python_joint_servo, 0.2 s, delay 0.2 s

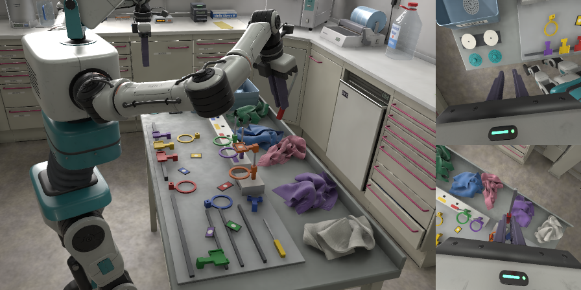R joints 119 59 -97 92 -86 88 28, 546 -348 298, 37 2 -93, 9 -100 2, 11. L joints 124 65 -104 108 -71 102 25, 400 329 255, 0 0 -100, -31 -95 0, 24. Torso joints 402. Base. Camera -183 -1126 738, 48 73 -49, 85 -53 3
right.servo_j([2.068, 1.037, -1.695, 1.614, -1.495, 1.539, 0.482])
right.gripper.move(0.011)
left.servo_j([2.168, 1.143, -1.813, 1.893, -1.244, 1.782, 0.439])
left.gripper.move(0.024)
torso.move(0.402)
base.move(0.000, 0.000, 0.000)

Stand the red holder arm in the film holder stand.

right.servo_j([2.064, 0.849, -1.774, 1.938, -1.898, 1.439, 1.333])
right.gripper.move(0.000)
left.servo_j([2.167, 1.144, -1.814, 1.894, -1.246, 1.780, 0.439])
